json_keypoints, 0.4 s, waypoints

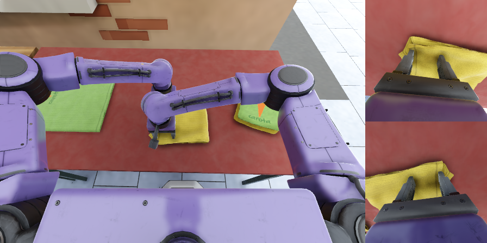R 354 74 25, 0 0 -100, -1 100 0, 60. L 489 74 25, 0 0 -100, 1 -100 0, 60. Base. Head 0 62. Camera 115 0 592, 47 0 -88, 0 -100 0
{"right": {"points": [354.4, 73.9, 145.0, 355.0, 33.5, 25.1, 353.9, 113.6, 24.9]}, "left": {"points": [488.8, 74.0, 145.0, 489.1, 34.2, 24.9, 488.0, 114.5, 25.1]}, "base": [0.0, 0.0, 0.000], "head": [0.001, 1.081]}

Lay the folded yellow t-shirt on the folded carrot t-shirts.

{"right": {"points": [353.5, 73.8, 133.8, 354.1, 33.6, 13.9, 353.0, 113.7, 13.8]}, "left": {"points": [488.7, 73.7, 134.8, 489.2, 33.7, 14.8, 488.1, 114.1, 14.9]}, "base": [0.0, 0.0, 0.001], "head": [-0.001, 1.081]}
